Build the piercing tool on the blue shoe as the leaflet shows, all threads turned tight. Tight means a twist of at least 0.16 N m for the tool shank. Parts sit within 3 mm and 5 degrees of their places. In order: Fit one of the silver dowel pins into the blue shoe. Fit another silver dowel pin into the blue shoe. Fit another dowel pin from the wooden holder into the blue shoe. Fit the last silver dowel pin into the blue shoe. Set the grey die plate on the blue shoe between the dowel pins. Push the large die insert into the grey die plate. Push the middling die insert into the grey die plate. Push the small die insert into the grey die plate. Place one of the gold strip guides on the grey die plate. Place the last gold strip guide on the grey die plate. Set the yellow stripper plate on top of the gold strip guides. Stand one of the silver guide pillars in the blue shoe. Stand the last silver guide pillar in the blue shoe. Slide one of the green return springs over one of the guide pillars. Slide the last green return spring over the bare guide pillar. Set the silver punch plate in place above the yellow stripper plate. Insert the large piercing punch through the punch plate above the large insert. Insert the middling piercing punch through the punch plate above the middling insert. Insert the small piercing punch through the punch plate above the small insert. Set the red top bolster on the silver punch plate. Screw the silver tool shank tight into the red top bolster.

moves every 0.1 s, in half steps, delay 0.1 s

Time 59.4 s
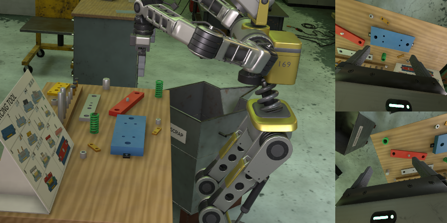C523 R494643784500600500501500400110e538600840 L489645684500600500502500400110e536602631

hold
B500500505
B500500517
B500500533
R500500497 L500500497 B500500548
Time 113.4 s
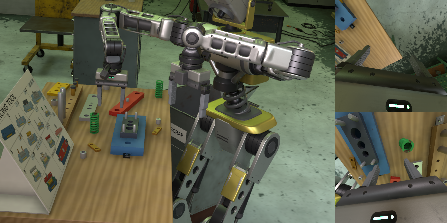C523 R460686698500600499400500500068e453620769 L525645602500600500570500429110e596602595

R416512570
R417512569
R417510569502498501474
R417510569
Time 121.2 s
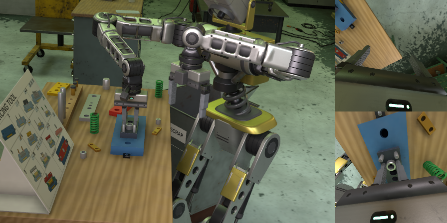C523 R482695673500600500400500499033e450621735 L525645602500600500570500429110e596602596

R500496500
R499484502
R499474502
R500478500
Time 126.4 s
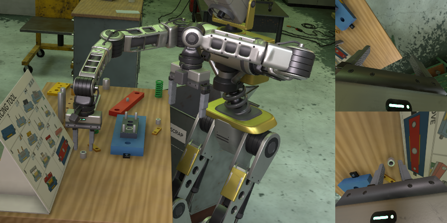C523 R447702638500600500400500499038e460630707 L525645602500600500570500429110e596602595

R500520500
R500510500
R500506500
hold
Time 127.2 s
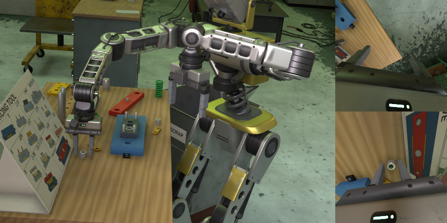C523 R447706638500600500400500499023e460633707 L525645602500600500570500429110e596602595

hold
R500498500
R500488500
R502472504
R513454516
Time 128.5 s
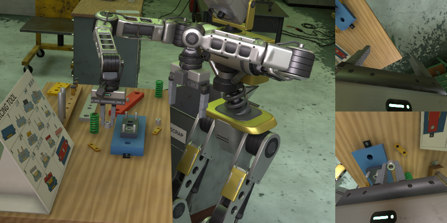C523 R465687661499600499400499499020e451618731 L525645602500600500570500429110e596602596

R563468577
R555500568
R545534554e496506529
R527552531
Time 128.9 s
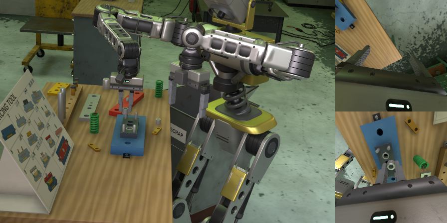C523 R478681677499600499400499499020e450616742 L525645602500600500570500429110e596602596

R509552511
R502538501
R498520499
R500508500
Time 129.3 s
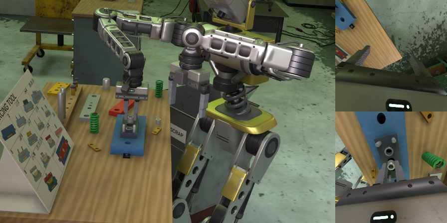C523 R482691681500600500400500499020e449619743 L525645602500600500570500429110e596602595

R500504500
hold
hold
hold
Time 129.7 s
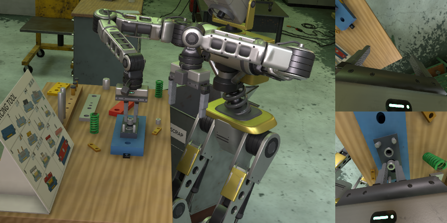C523 R482692681500600500400500499020e449620743 L525645602500600500570500429110e596602595

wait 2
R500502500
R498506499
R498508499
R500510500
R500510500
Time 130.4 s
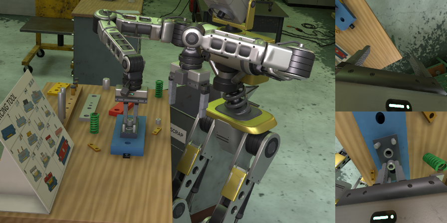C523 R481694681500600500400500499020e449620743 L525645602500600500570500429110e596602595

R500514500
R500516500
hold
hold
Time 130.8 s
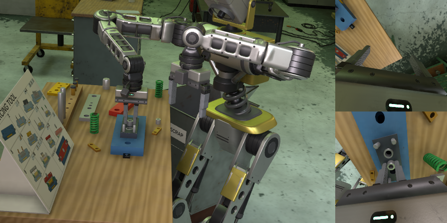C523 R481695681500600500400500499020e449621743 L525645602500600500570500428110e596602596

hold
R500506500500500500510
R500504497500500500506
hold
R500496500
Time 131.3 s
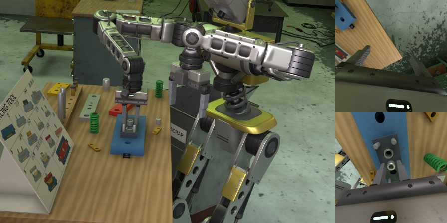C523 R481695681500600500400500499028e449621742 L525645602500600500570500429110e596602595

R502484501
R500472503
R500478500
R500490500
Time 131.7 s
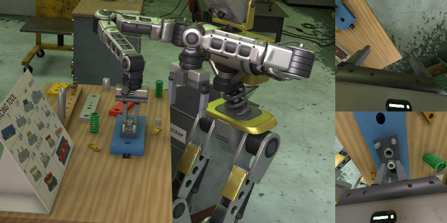C523 R482692681500600500400500499026e449620743 L525645602500600500570500429110e596602596

hold
hold
R500500500500500500483
hold
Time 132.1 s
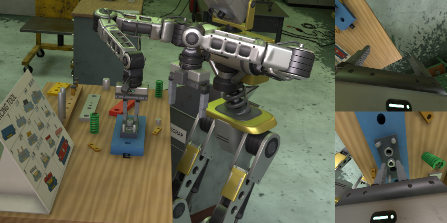C523 R482691681500600500400500499026e449619743 L525645602500600500570500429110e596602596

hold
hold
R500502500
R499512502
R500520503
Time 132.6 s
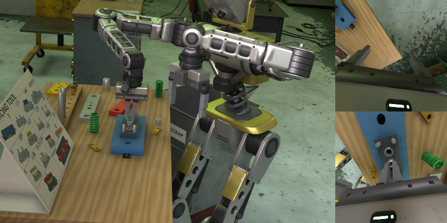C523 R482691681500600500400500499009e449619743 L525645602500600500570500429110e596602595

R500524503
R501532506
R501538508
R500544510
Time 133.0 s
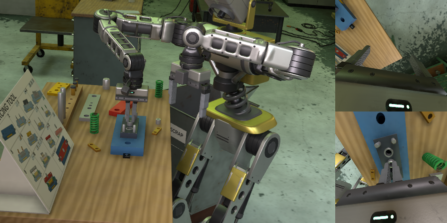C523 R482693681499600499400499499009e449620743 L526645602500600500570500428110e596602595

R500550510
R500550510
R501540508
R501540508
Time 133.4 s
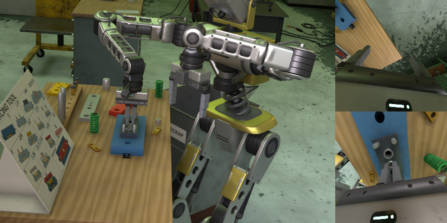C523 R482696681499600498400499499009e449622743 L526645602500600500570500429110e596602595

hold
hold
R500522503
R500506500e500494493
R501492498
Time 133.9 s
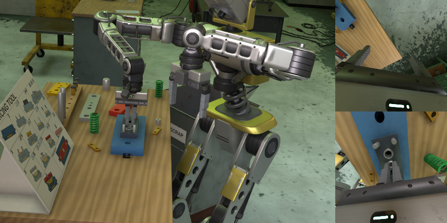C523 R481696681499600500400499499009e449622743 L525646602500600500570500429110e596602595

R501476498
R500452500
R500440500
R500448500
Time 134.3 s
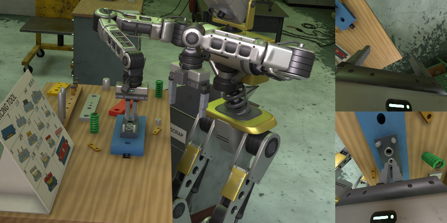C523 R482689681500600500400500499009e449619743 L525645602500600500570500429110e596602596

R500464500
R500482500
hold
hold
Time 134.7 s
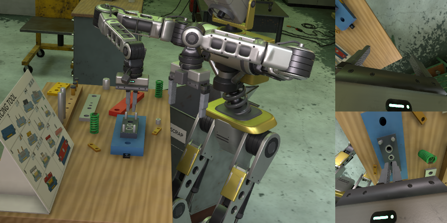C523 R482682681500600500400500499009e449616745 L525645602500600500570500429110e596602595

hold
B500500496
B500500483
B500500465
L496500502 B500500449
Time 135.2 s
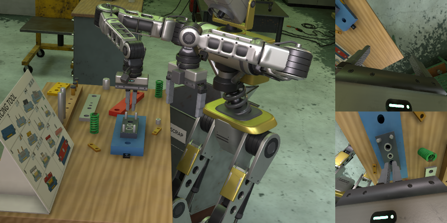C523 R481682684500600500400500502009e450615747 L522645603500600500568500426110e594602595

R498500503 B500500438
B500500435
B500500438
B500500447
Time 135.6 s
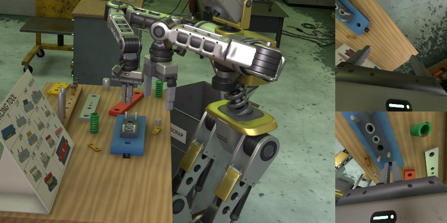C523 R476682701500600500402500520009e457616767 L502645614500600500553500415110e573602593

B500500461
R501500498 B500500479
hold
L502500497
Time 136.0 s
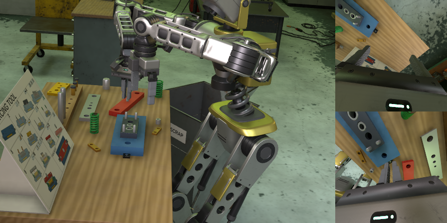C523 R475682710500600500404500530009e464616781 L493645622500600500545500411110e558602594

hold
hold
hold
R491500509 L502506511500498500500
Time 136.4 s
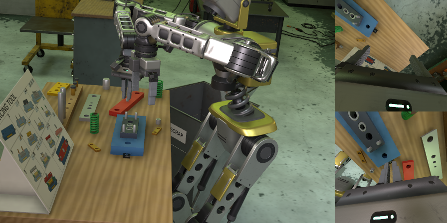C523 R476682710500600500404500529009e464615780 L493645621500600500545500411110e559602594

R478502521500498500500 L503514527500494500500
R458504542 L507526552500486500500
R442504557500496500540 L511536571500480500460
R431504569500496500540 L512544587500478500460
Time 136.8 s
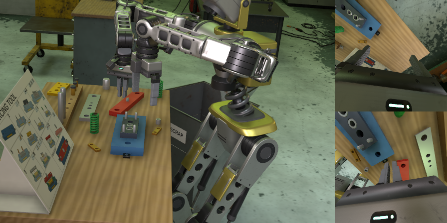C523 R469683716500600500404500528009e466616785 L494649629500600500551500414110e557602594

R425506574500496500540 L513548595500476500460
R423506578500496500527 L514550598500474500460e455496525
R423506578500494500500 L514550598501474498467e452494530
R421506577502494501500 L514548598503476500500
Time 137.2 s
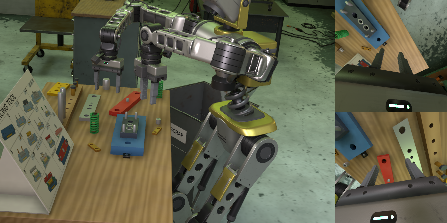C523 R453684732500600500403500525074e473619799 L497659649500600499566499425035e550603598

R421506577502494501500 L515550596502476501500
R421506577e518500523 L513548595500474500500
R423506578500496500500 L514548598500474500500
R423504578500494500500 L514550598500474500500
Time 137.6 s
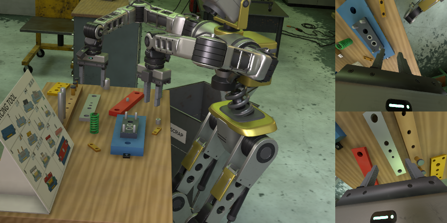C523 R437685748500600500402500522074e478621806 L500670670500600500578499438035e537603607

R423504578502494501500 L514550598502474501500
R421506577502496501500 L512548597502474501500
R422506575502496501500 L512548597502474501500e447514582
R422506575499494502500 L512550597500474500500e450518587
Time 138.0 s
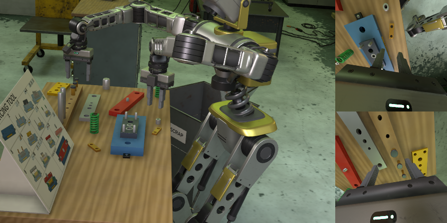C523 R420686765501600500402501518074e478622807 L503680691500600500588500453035e524606622

R422506575499494502500 L513548595500476500500e457522592
R424514576502494501500 L514548591502476501500
R429526570 L512548580502478501500
R448550549502496501500 L508548555502486501500
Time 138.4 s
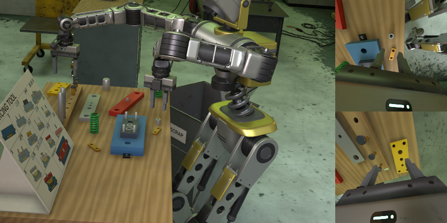C523 R404689781500600500401500514074e474623801 L506691710500600499595500470035e514610641

R469568527 L504546530501492498500
R486562510 L501534513
R494542501 L499520504
R500520500 L500510500
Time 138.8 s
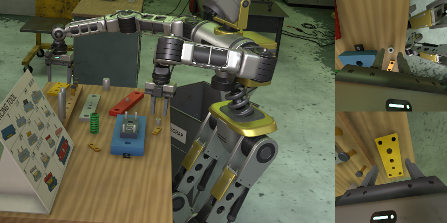C523 R398701786500600500401500513074e468630792 L506699716501600500597499475035e511616650

hold
R500500500
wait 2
L500510500499500502500
L500518500
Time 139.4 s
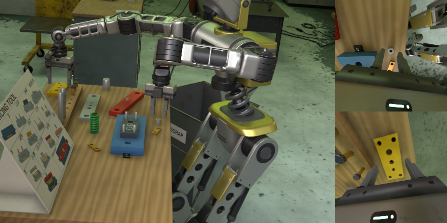C523 R398702786500600500401500513074e468631792 L506700716501600500597499475035e511617650

L500524500
L498524499502500501500
L500520500
L500512500
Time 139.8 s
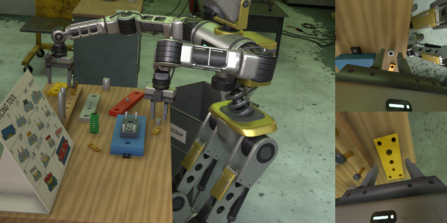C523 R398702786500600500401500513074e468631792 L506705716500600500597500475035e511619651

L500506500
hold
hold
L500500500500500500474
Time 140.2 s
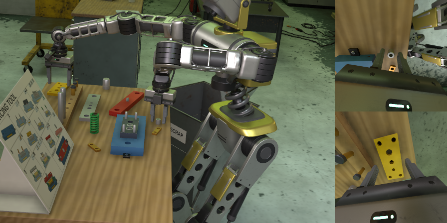C523 R398702786500600500401500513074e468631792 L506706716499600500597501475035e511620651

hold
hold
hold
L500498500
L500488500
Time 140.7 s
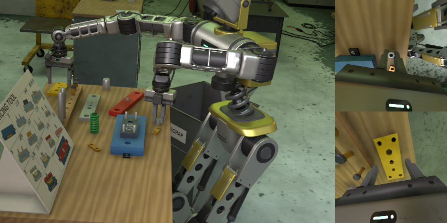C523 R398702786500600500401500513074e468631792 L506706716499600500597501475017e511620651

L500472500
L500446500
L498424496
L488414486
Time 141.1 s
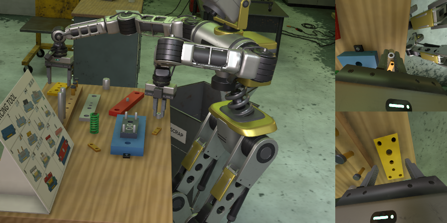C523 R398702786500600500401500513074e468631792 L506698716499600500597501475017e511617650

L473418469
L454444448
L438472429
L429490420
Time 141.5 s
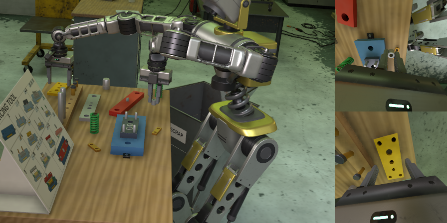C523 R398702786500600500401500513074e468631792 L499684708499600500597501475017e514609642

L432498420
L436510425
L443522435
L463536459e502518487
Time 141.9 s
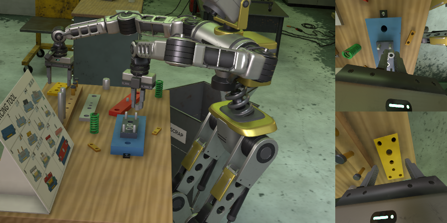C523 R398702786500600500401500513074e468631792 L485684691500600500597500475017e518611630

L484542481
L495532497
L499518502500500500500
L502508501
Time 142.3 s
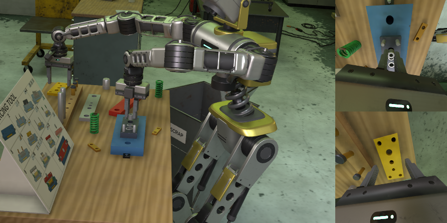C523 R398702786500600500401500513074e468631792 L481691688499600500597501475017e518615629

L500504500
hold
L500500500
hold
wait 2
